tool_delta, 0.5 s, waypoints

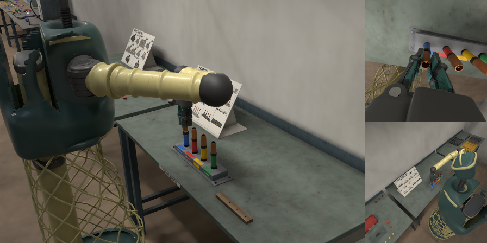R -30 793 1673, -1 100 0, 38 0 -92, 21. Base. Camera 957, -2 43 90, 100 5 0

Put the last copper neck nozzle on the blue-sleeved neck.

R501500508500501500491 B500500500
